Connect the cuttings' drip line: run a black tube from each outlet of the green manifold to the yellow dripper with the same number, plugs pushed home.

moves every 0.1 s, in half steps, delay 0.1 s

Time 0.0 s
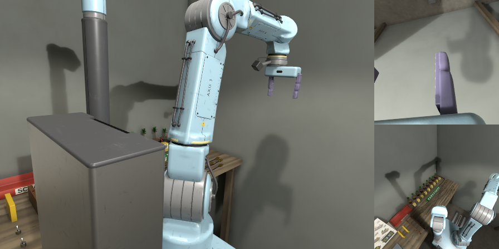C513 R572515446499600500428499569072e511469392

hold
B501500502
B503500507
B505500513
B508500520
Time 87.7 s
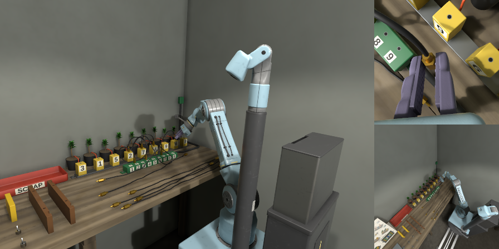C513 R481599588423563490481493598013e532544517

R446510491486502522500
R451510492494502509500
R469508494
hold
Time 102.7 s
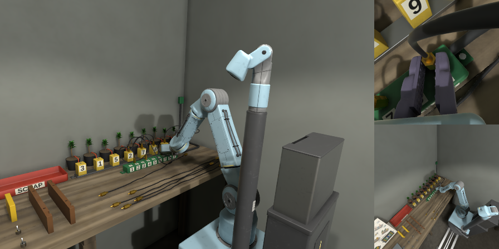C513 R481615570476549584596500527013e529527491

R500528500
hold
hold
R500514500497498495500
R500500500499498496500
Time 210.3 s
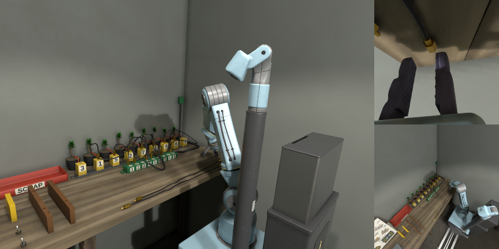C513 R549618561532587539423500564024e528523478

hold
R508512509
R514522517500502500500
R514524517
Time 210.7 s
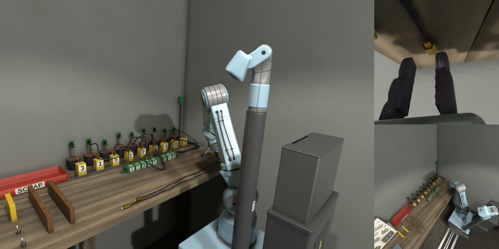C513 R551621562532587538423500564024e527524481

R511520509500502500500
R508518504
R504516502
R503510501
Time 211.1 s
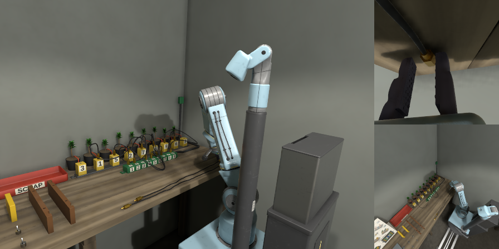C513 R552625564532587538424500565024e526526485

hold
hold
R500500500500500500476
hold
hold
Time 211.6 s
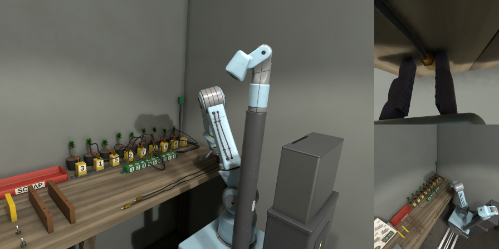C513 R553625564532587538424500565019e526526485

hold
hold
hold
hold
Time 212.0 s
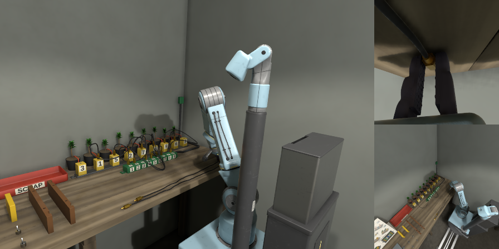C513 R553625564532587538424500565013e526526485

hold
R496476505501504504500
R488454511503508512500
R479452519507516524500
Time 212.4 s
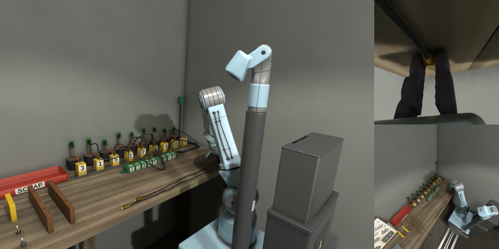C513 R552621565531587538425498566013e529524482

R470460530511522534500
R466462535514526539500
R463462535514526541500
R461462536514526541500
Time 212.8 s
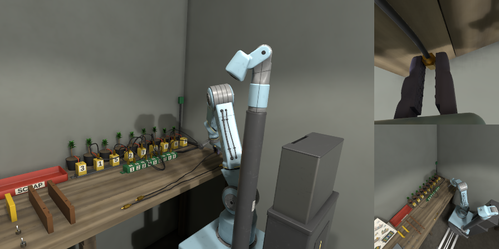C513 R545612571515590541442474577013e536522482

R463462535513526540500
R461460536513526540500
R464462536513526540500
R464468536511526541500
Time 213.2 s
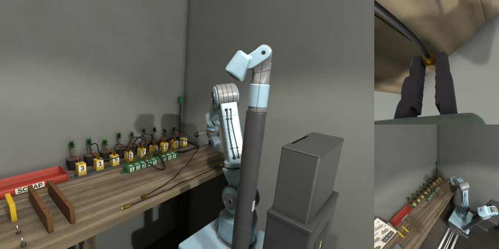C513 R536604579496588548469453583013e540521482

R461472539508526543500
R458480541503524544500
R458490541500522543500
R455496545496522544500
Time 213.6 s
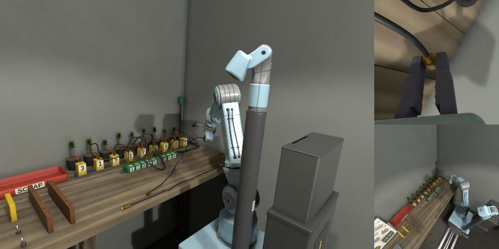C513 R527598587479582553503446584013e541523487

R454500543494520545500
R454504543494520545500
R454502543494520545500
R454502543494518545500
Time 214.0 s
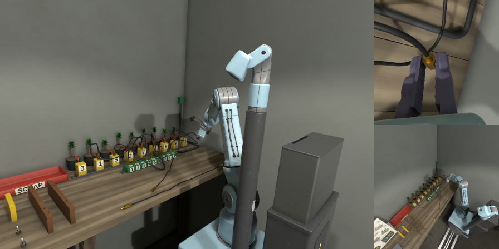C513 R517598597461574554534457584013e542527496

R455504545494520545500
R455504545493520546500
R453504544491518544500
R455506540490514543500
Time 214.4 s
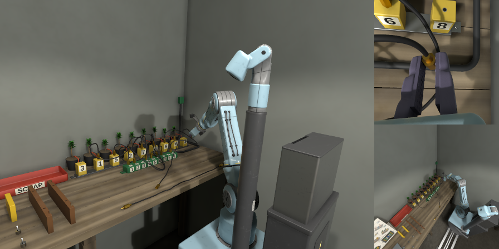C513 R507599606446562557558478579013e542532505

R454510539488512542500
R456510539492508527500
R460512537496504512500
R474508522
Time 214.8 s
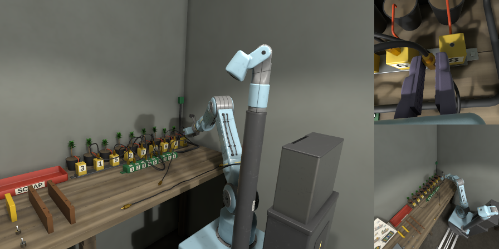C513 R497600615436551558567499575013e539539514

R493502507
hold
hold
hold
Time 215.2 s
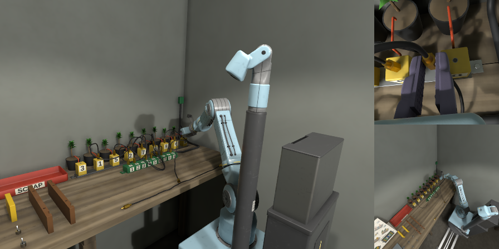C513 R495601617436551558567500574013e539540515

hold
R501502502
R510504518
R518508534498498501500
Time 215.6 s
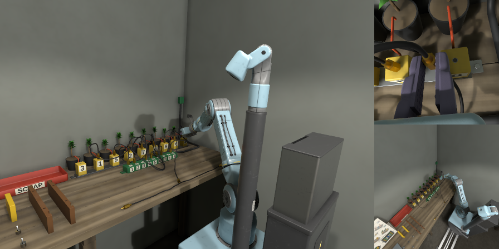C513 R496601618436551558567500574013e539541516

R517512532
R510514518
R504514507
R501516502
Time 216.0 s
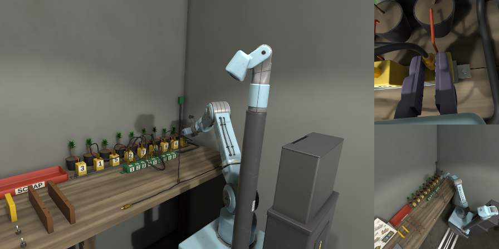C513 R498604623435551557566500575013e539545520

R500518500
R500526500496500498500
R500536500495500496500
R500540500
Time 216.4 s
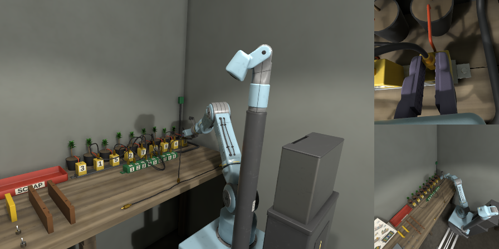C513 R498606623435550557566501575013e540545521

R500544500
R498546501
hold
hold
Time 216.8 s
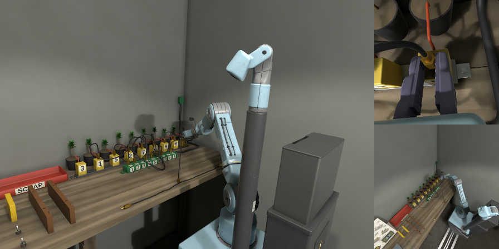C513 R498607623435549557566501575013e540546522

hold
R498520501497500495500
R498506501498500497510
R497502499498500497507
hold
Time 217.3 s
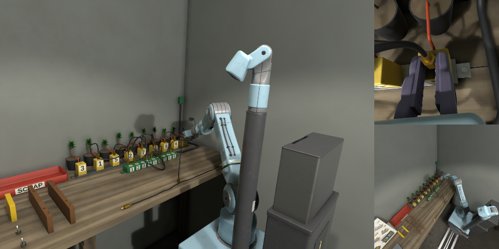C513 R498607623435550557566501575020e540546521

R499500498
R499496498
R500478500
R498462501
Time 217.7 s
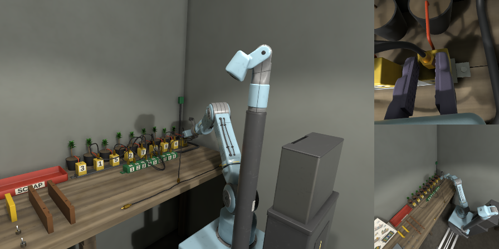C513 R498606623436551557566500575020e540545520

R497472499
R496494498
R498502497
R498502497
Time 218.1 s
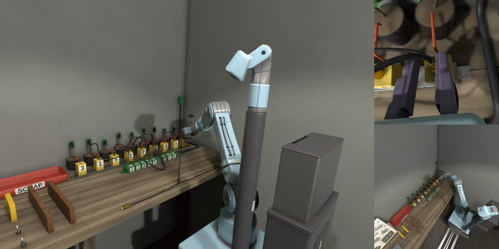C513 R498602623436551557566501575020e539544519

hold
hold
R500500500500500500480
hold
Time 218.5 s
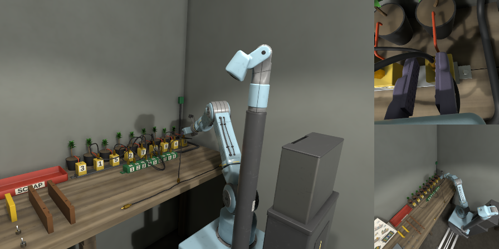C513 R498602622436551557566500575020e539544519

hold
hold
hold
hold
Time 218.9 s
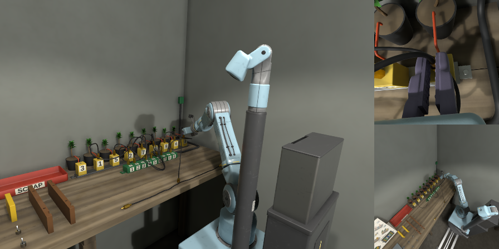C513 R497602622435551557566500575007e539544519

hold
hold
R500510500499500498500
R500522500496500498500
R500534500
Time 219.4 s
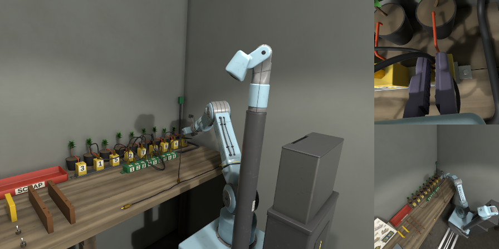C513 R497602622435551557566500575007e539544519

R500546500495500496500
R498550501
R498554501
hold
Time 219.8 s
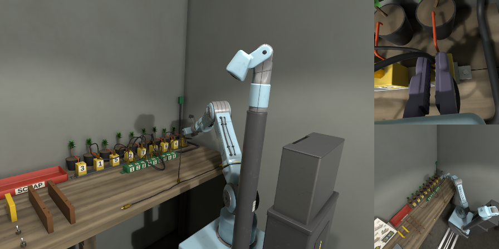C513 R498603622435549558566500575007e540544520

hold
R498526501494500495500
R498506501495500496515
R498502501
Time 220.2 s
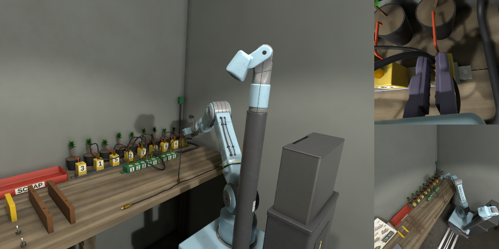C513 R498603622435549558566500575007e540544519

hold
hold
hold
R502500503
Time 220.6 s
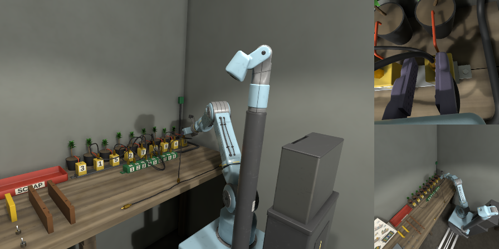C513 R498603622436551557567501575022e539544519

R504502507
R506508505
R504516502
R503524501
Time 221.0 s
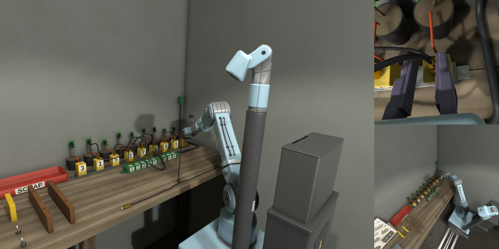C513 R498603623435551557566501575022e540544520

R503530501
R502530499
R497520499497500499478
hold
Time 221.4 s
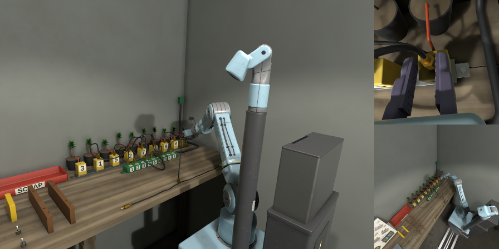C513 R498607623435551557566501575022e540546521

R499500498
hold
hold
hold
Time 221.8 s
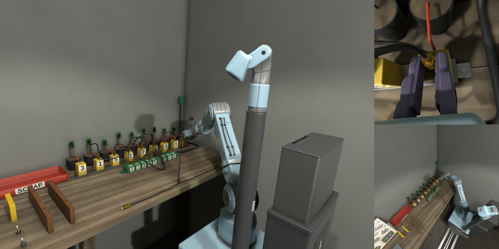C513 R498607623435551557566501575013e540545521

hold
hold
R499498498
R499492498
R499482498
